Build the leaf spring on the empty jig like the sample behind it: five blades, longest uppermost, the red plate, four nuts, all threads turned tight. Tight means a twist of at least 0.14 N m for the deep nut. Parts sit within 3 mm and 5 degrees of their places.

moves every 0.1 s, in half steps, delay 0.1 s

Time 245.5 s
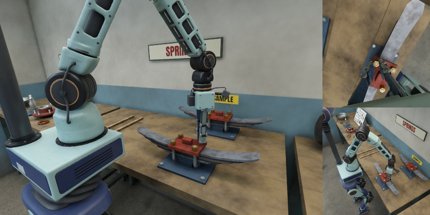C516 R533570397500600500509500400019e479436374

R500500500500508500500
R500500500500548500500
R500500500500588500500
R500500500500608500500
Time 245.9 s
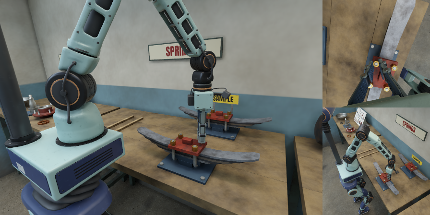C516 R533570397500600500493500400018e478435375

R500500500500612500500
R500500500500608500500
R500500500498608499500
R500502500497610501500
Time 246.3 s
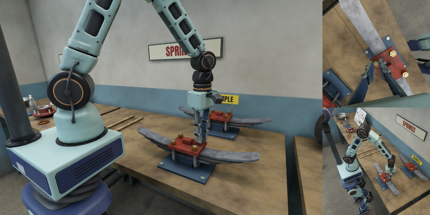C516 R533571397500600501417500445018e477435380

R498502499499612502500
R498502499499612502500
R498502499497610501500
R498502499497612501500
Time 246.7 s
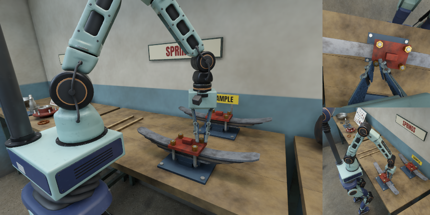C516 R533571397501600501403500526018e475435386

R498502499499610502500
R498502499499610502500e491506537
R498502499499610502500
R497502501499608502500
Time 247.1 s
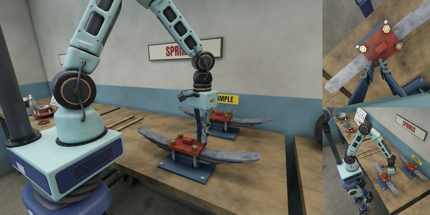C516 R533571397501600500454500589018e473436393

R497502501499612502500
R497502501499610502500
R497502501499608502500
R497502501499610502500
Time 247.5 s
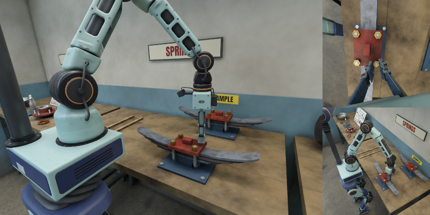C516 R533571397500600500536499593018e472438400

R497502501499610502500
R497502501499610502500
R497502501499610502500
R497502501499610502500
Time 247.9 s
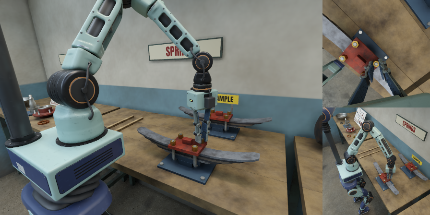C516 R533571397500600501593499536018e470440407

R499502502497610501500e490526550
R499500502497608501500
R499500502499610502500
R499500502500610500500
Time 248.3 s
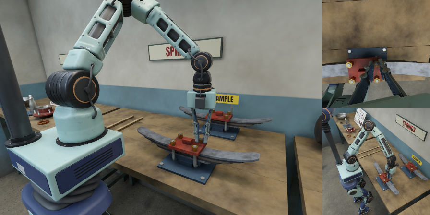C516 R533571397500600500589500454018e468445417

R499500502500610500500
R499500502500612500500
R499500502499606502500e492538547
R500500500499584502500
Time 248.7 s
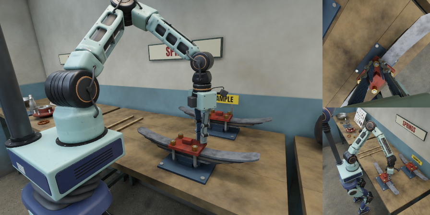C516 R533571397500600501526501403018e466451426

R500500500498558499500
R500500500498534499500
hold
hold
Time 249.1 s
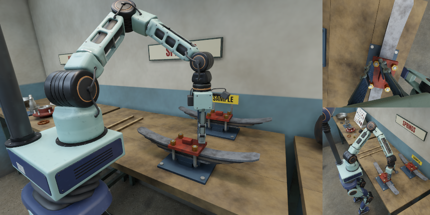C516 R533571397500600500490500400020e465456431

R500500500500502500540
R500500500500502500540
R500500500500502500540
R500500500500500500540
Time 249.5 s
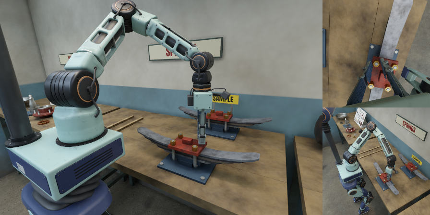C516 R533571397500600500489500401036e465456431

R500500500500500500528
hold
hold
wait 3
R500496500
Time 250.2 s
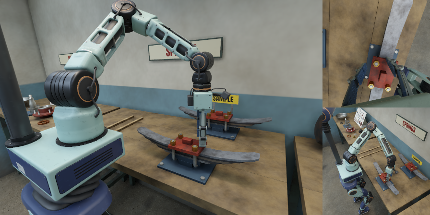C516 R533571397500600500489500401070e465456431

R500488500
R500474500
R500452500
R500428500
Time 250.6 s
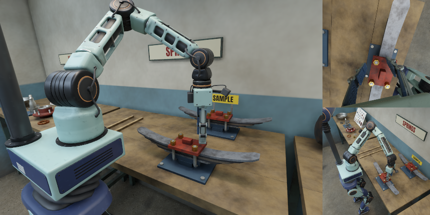C516 R533567397500600500489500401070e464455431

R500410500
R500404500502498501500
R502410501
R500420500
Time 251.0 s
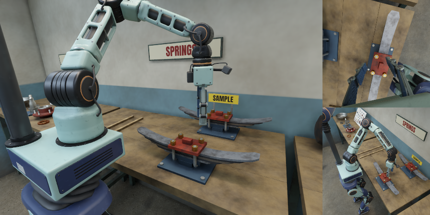C516 R533547397501600501490501401070e456448427

R499444502499500502500
R500464500
R500484500
hold
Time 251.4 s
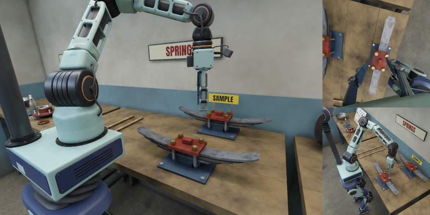C516 R532536397500600500490500400070e452444424

hold
hold
hold
hold
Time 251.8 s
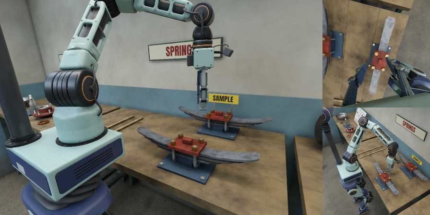C516 R532536397500600500490500400070e452444424

hold
hold
hold
hold
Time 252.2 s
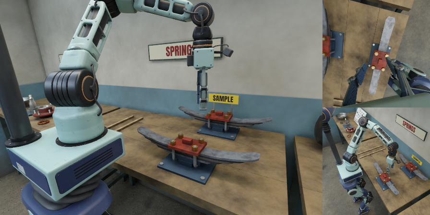C516 R532536397500600500490500400070e452444424

done
